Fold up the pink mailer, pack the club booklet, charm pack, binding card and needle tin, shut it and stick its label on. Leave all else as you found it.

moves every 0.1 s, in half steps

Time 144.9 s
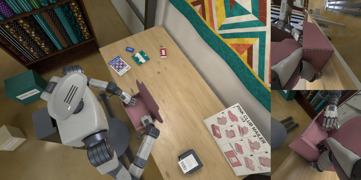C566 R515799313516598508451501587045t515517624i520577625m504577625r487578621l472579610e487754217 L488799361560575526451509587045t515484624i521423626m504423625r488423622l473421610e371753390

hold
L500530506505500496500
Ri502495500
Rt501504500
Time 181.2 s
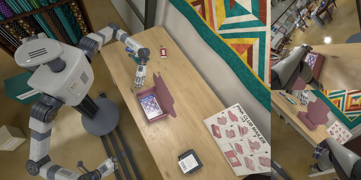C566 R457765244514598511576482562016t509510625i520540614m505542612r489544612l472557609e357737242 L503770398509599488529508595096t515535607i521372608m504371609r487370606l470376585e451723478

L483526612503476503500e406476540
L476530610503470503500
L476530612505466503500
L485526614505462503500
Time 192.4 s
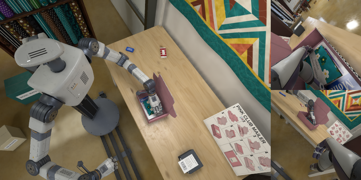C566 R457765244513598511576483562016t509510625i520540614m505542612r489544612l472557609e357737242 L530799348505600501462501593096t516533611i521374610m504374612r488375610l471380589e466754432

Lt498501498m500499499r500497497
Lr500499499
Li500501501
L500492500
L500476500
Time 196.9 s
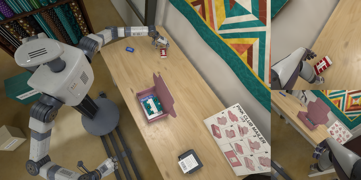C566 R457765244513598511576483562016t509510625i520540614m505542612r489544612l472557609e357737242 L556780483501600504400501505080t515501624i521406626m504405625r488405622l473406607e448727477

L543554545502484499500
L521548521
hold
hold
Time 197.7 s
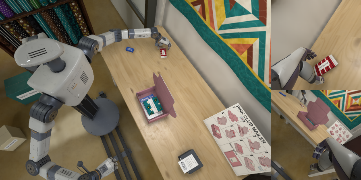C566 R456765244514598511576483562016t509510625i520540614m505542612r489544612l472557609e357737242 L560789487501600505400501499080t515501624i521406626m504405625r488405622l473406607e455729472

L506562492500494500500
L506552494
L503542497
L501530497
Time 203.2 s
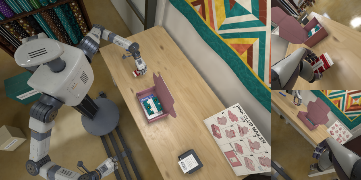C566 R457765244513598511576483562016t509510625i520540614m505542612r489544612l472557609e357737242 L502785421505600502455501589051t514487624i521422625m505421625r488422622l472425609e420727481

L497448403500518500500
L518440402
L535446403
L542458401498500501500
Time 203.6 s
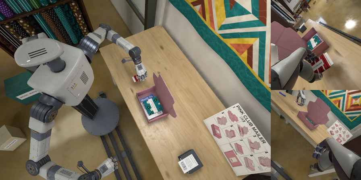C566 R457765244513598511576483563016t509510625i520540614m505542612r489544612l472557609e357737242 L504775402506600502462500593051t514487624i521422625m505421625r488422622l472425609e435727480

L548474399t501477496
L551488396
L553498394
L552500392e575568399
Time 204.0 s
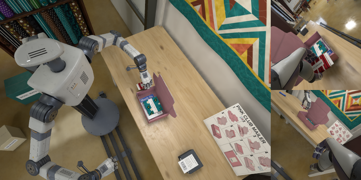C566 R457765244513599511576483563016t509510625i520540614m505542612r489544612l472557609e357737242 L514772382505600502462500593051t515487624i521422625m505421625r488422622l472425609e454736468

L553498394e568560395
L551498394e565548392
L551500394
L550504399t502477496
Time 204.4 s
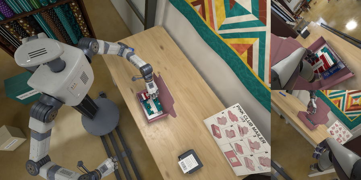C566 R457765244513599511576483563016t509510625i520540614m505542612r489544612l472557609e357737242 L524772361505600501462501593051t515487624i521422625m505421625r488422622l472425609e468745447

L542522418
L529538439
L513534469
L505514490
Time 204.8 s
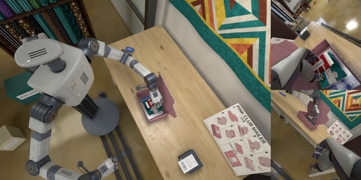C566 R457765244513598511576483562016t509510625i520540614m505542612r489544612l472557609e357737242 L530777349505600502462500593051t516487624i521421625m505421625r488422622l472425609e473749434

hold
hold
hold
L500512500
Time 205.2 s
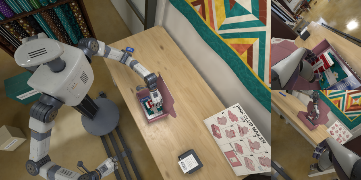C566 R457765244514598511576483562016t509510625i520540614m505542612r489544612l472557609e357737242 L530778348505600501462501593051t516487624i521421625m505422625r488422622l472425609e473749434

L500526500
L498546501
L500556500
L500560500
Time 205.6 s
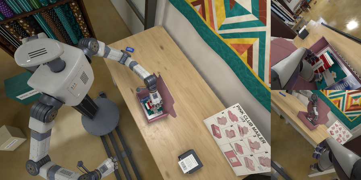C566 R457765244514598511576483562016t509510625i520540614m505542612r489544612l472557609e357737242 L530785348505600501462501593051t516487624i521421625m505422625r488422622l472425609e470750434

L500552500
L500540500
L500530500
L500516500
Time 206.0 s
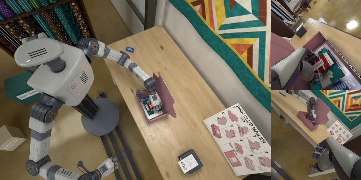C566 R457765244513598511576483562016t509510625i520540614m505542612r489544612l472557609e357737242 L530794348505600501462501593051t516487624i521421625m505422625r488422622l472425609e468752433

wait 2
Lt500488499i500506500m500504500r500502500
Lt501500500i500501500m500501500r500501500
Lt500502500i500498500m500498500r500498500l500498500
Lt500504500i500496500m500496500r500495500l500495500
Lt500509500i500489500m500489500r500487500l500487500
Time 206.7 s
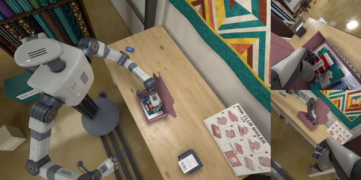C566 R456765244514598511576483562016t509510625i520540614m505542612r489544612l472557609e357737242 L530794348506600501462501593055t516489624i521419625m505419626r488420622l472423609e468752433

Lt499511500i500488500m500489500l500486499
Lt499510499i500489499m500493499
Lt499507500i500496500
Li500501500
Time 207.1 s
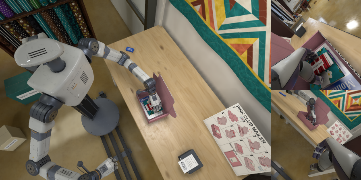C566 R457765244514598511576483562016t509510625i520540614m505542612r489544612l472557609e357737242 L530794348505600501462501593076t515499624i521407625m505410625r488409622l472410609e468752433

Lt500501500i500503500
L500492500t501495500i500503500m499501500l500498500
L501476502t501485501i500506501m500503500
L502452499t501477500i500510501m500506500
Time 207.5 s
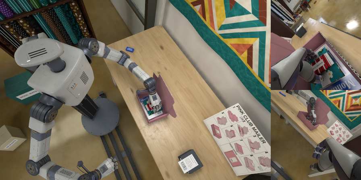C566 R457765244513598511576483562016t509510625i520540614m505542612r489544612l472557609e357737242 L530792348505600501462501593066t515493625i521412626m504411625r488409622l472408608e468752433

L502432499t500501500i500499500m500499500
L497416503
L490406514
L476416537
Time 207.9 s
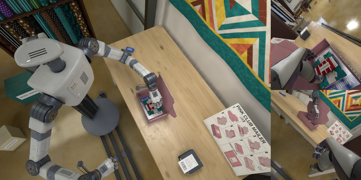C566 R457765244513598511576483562016t509510625i520540614m505542612r489544612l472557609e357737242 L530778349506600501462501593071t515496625i521410625m504410625r488409622l472408608e472748435

L454442567t500501500
L436470591e451482593
L430482599
L445488578
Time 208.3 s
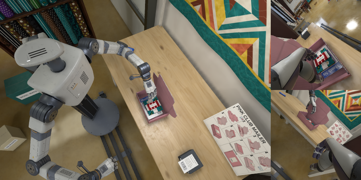C566 R456765244514598511576482562016t509510625i520540614m505542612r489544612l472557609e357737242 L517769367506600501462501593072t515497625i521409625m504410625r488409622l472408608e465744452

L469494543
hold
hold
hold
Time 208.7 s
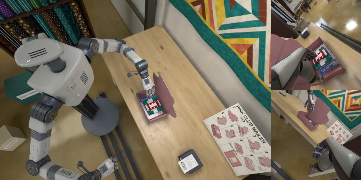C566 R457765244513598511576482562016t509510625i520540614m505542612r489544612l472557609e357737242 L515768370505600501462501593072t515497625i521409625m504410625r488409622l472408608e461742458

L486502542500504500500r500502500l500501501
L470504587500508500500t500494500i500503500m500502500
L460504615500512500500t500501500i500501500m500500501e432424605
L460504615500514500500t500492500i500505500m500503500e427420594
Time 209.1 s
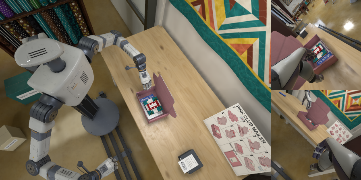C566 R457765244514598511576482562016t509510625i520540614m505542612r489544612l472557609e357737242 L510769386506600500467501595069t515495625i521411625m504410625r488411622l473410609e454733470

L462504612500514500500t500501500i499500500m500501500e424422578
L465506609501514502500i500499500e418438559
L465510611501516502500i500498500e411464538
L466512613503520501500e410486522
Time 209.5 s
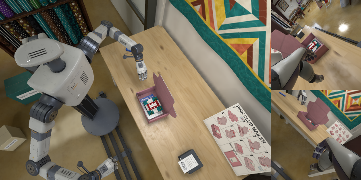C566 R457765244514598511576482562016t509510625i520540614m505542612r489544612l472557609e357737242 L504769404506600500476502597068t515494625i521411625m504412625r488411622l473410609e437721483

L467514615503520501500
L467514615503520501500
L467514615501522502500
L467514615501522502500
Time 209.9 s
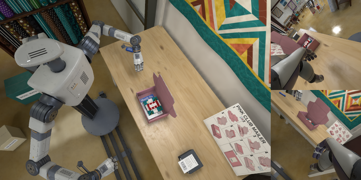C566 R457765244514598511576482562016t509510625i520540614m505542612r489544612l472557609e357737242 L497772429506600499492502600068t515495625i521411625m504412625r488411622l473410609e421721484

L469516614501522502500
L469516614503520501500e463516488
L467516615503522501500e471516488
L467516615501522502500
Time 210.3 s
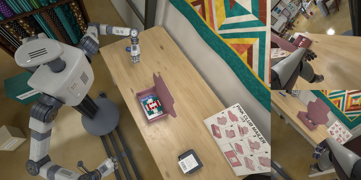C566 R457765244514598511576482562016t509510625i520540614m505542612r489544612l472557609e357737242 L491774451506600498506501600068t515495625i521411625m504412625r488411622l473410609e413723482

L466516613501522502500
L465518616501522504500
L465516616503522503500
L466516613503520501500
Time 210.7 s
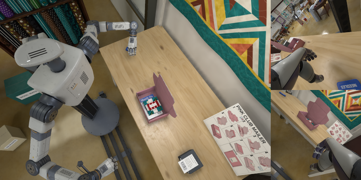C566 R457765244514598511576482562016t509510625i520540614m505542612r489544612l472557609e357737242 L484777474506600498521501598068t515495625i521411625m504412625r488411622l473410609e412720483

L466516613501520502500
L466522607501520502500e523476514
L475542587501518504500
L480562558503512503500
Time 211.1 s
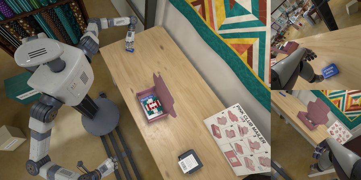C566 R456765244514598511576482562016t509510625i520540614m505542612r489544612l472557609e357737242 L479782493505600497533501595068t515495625i521411625m504412625r488411622l473410609e416716486

L490552528
L495524510
hold
L497500499500500500500
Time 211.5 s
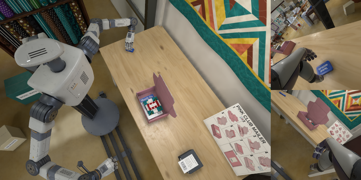C566 R457765244513598511576483562016t509510625i520540614m505542612r489544612l472557609e357737242 L478787495505600498534501594068t515495625i521411625m504412625r488411622l473410609e419717485

hold
hold
L501526504500502500500
L502548506500506500500
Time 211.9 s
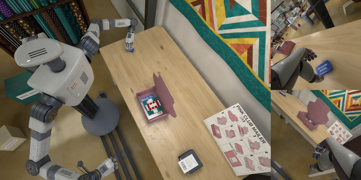C566 R457765244514598511576483562016t509510625i520540614m505542612r489544612l472557609e357737242 L478788495505600497534501594068t515495625i521411625m504412625r488411622l473410609e419718485

L502560506500506500500
L504554505500506500500
L503542503
L501528502
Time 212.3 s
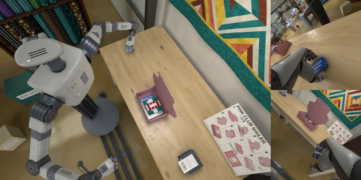C566 R457765244513598511576483562016t509510625i520540614m505542612r489544612l472557609e357737242 L479799496504600497538501593068t515495625i521411625m504412625r488411622l473410609e424722484

L500516500
hold
hold
hold
Lt500496500i500505500m500505500r500504500l500504500
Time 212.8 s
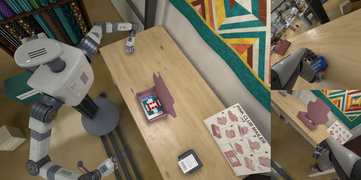C566 R457765244514598511576483562016t509510625i520540614m505542612r489544612l472557609e357737242 L479800496505600497538501593068t515495625i521411625m504412625r488411622l473411609e425722483

Ll500504500
Li500505500m500505500r500504500l500502500
Lt500496500i500505500m500505500r500505500l499498499
Lt500496500i500505500m500505500r500505500l499497498
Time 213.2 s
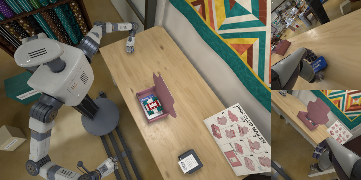C566 R456765244514598511576482562016t509510625i520540614m505542612r489544612l472557609e357737242 L479800496505600497538501593061t515493625i521416625m504419625r488417622l474417611e425722483

Lt500495500i500505500m500505500r500505500l499497498
Li500505500m500505500r500505500l499492498
Lt500495500i500505500m500505500r500505500
Lt500495500i500505500m500505500r500505500
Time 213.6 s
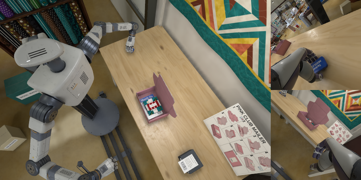C566 R456765244514598511576482562016t509510625i520540614m505542612r489544612l472557609e357737242 L479800496505600497538501593052t515490624i521421625m504425625r488423622l473411609e425722483

Lt500495500i500505500m500505500r500505500
Lt500495500i500505500m500505500r500505500
Lt500495500i500505500m500505500r500506500
Lt500495500i500505500m500505500r500506500
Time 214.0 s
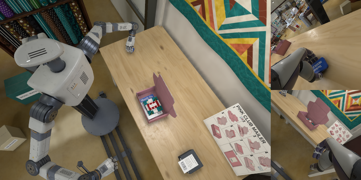C566 R456765244514598511576482562016t509510625i520540614m505542612r489544612l472557609e357737242 L479800496505600497538501593045t515487625i521425626m504430626r488430622l473410609e425722483

Lt500499500i500505500m499500500r500506500
Li500506500m500499500r500506500
Li500506500r500500499
Lt500499500i500506500
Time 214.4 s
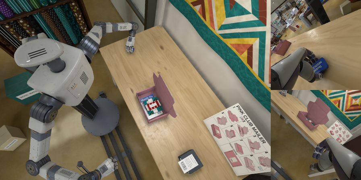C566 R456765244514598511576482562016t509510625i520540614m505542612r489544612l472557609e357737242 L479800496505600497538501593044t515488625i521429626m504429626r488432622l473410609e425722483

Li500507500
Lt500497499i500503499m500501499
Lt500489499i500507498m500503499
Lt501481498i500510497m500505499r500501500l500501500
Lt501477496i500514496m500506498r500502500
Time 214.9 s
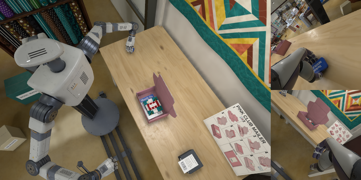C566 R456765244514598511576482562016t509510625i520540614m505542612r489544612l472557609e357737242 L479800496504600497538501593041t515486624i521430626m504430625r488431621l473410609e425723483

hold
Lt501477496i500515496m500507498r500503499l500502501
hold
hold
L498494501l500499500
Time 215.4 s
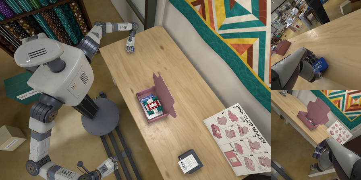C566 R456765244514598511576482562016t509510625i520540614m505542612r489544612l472557609e357737242 L479800496505600497538501593040t516485624i521431625m504431625r488432621l473412610e425722483

L498486501
L500478500
L502472499
L502452493500498500500
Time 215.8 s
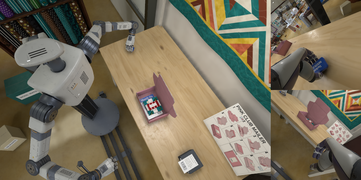C566 R457765244514598511576483562016t509510625i520540614m505542612r489544612l472557609e357737242 L479797496505600497538501593040t516486624i522431625m504431625r488432621l473412610e423721484

L504436480500494500500e472476511
L512444446500484500500e459486504
L521468412500474500500
L528488387500468500500
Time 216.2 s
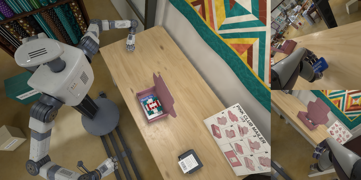C566 R456765244514598511576483562016t509510625i520540614m505542612r489544612l472557609e357737242 L481787487505600498529501596040t516486624i522431625m504431625r488432621l473412610e417719485

L528498382500466500500
L530502382498466501500
L530502382497464499500
L530502382497466499500
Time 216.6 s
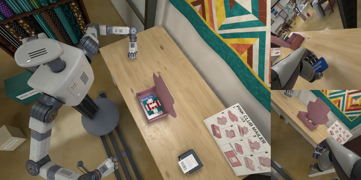C566 R457765244513598511576483562016t509510625i520540614m505542612r489544612l472557609e357737242 L487787464505600499506500600040t516486624i522431625m504431625r488432621l473412610e411725481

L527502378497466499500e488528481
L530502380500466500500
L530502382500464500500
L532498379499466498500
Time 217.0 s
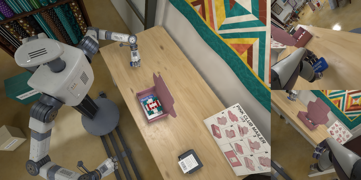C566 R457765244513598511576483562016t509510625i520540614m505542612r489544612l472557609e357737242 L492787441505600501483500599040t516486624i522431625m504431625r488432621l473412610e410730477

L532494381497468499500
L533482383497474499500
L534470387497478499500
L534454393499486498500
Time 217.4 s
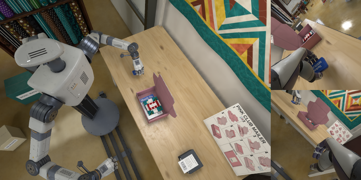C566 R457765244513598511576483563016t509510625i520540614m505542612r489544612l472557609e357737242 L498784418505600501465501594040t516486624i522431625m504431625r488432621l473412610e416736474

L534444399e574524483
L538442400
L542452401
L548468397
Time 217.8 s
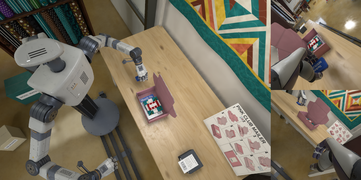C566 R456765244513598511576483563016t509510625i520540614m505542612r489544612l472557609e357737242 L504775401505600501463501593040t516486624i522431625m504431625r488432621l473412610e433741470

L551486394e600538437
L552496392e593544421
L553500389e585542409
L553500389
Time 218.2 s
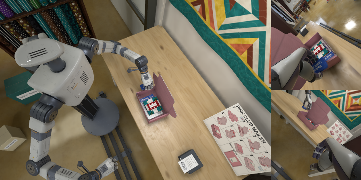C566 R457765244513599511576483563016t509510625i520540614m505542612r489544612l472557609e357737241 L516772378505600502463500593040t516486624i522431625m504431625r488432621l473412610e453748456

L554500391
L553500394499498498500
L551504396
L542522414
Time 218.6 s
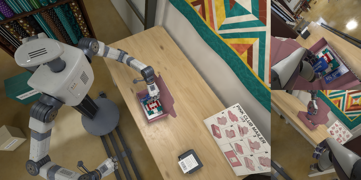C566 R457765244513599511576483563016t509510625i520540614m505542612r489544612l472557609e357737242 L526772357505600502462500592040t516486624i522431625m504431625r488432621l473412610e466752437

L530538436
L515534468
L505516490
L500504500
